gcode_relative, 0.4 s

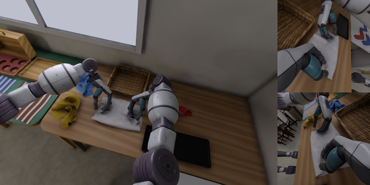R 763 -56 39, -80 -19 -56, 9 89 -44, 26, tips 22 35 153, 30 81 155, 6 82 155. L 712 153 41, -81 -18 -56, -51 69 51, 27, tips 21 -35 154, 30 -81 155, 6 -83 155. Base. Camera 440 -192 777, 54 22 -81, 46 -89 7

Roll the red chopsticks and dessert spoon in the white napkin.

T1 G91 G1 X17.7 Y1.6 Z11.1 A3.0 B-9.9 C1.5 S39.4
T1 M100 (thumb) 0.0 -2.0 0.0
T1 M100 (index) 0.0 1.8 0.0
T1 M100 (middle) 0.6 -0.3 -0.7
T2 G91 G1 X17.5 Y6.9 Z10.9 A1.7 B-10.6 C-2.4 S42.3
T2 M100 (thumb) 0.0 1.7 -0.4
T2 M100 (index) 0.0 -2.1 0.0
T2 M100 (middle) 0.0 -0.7 -0.9
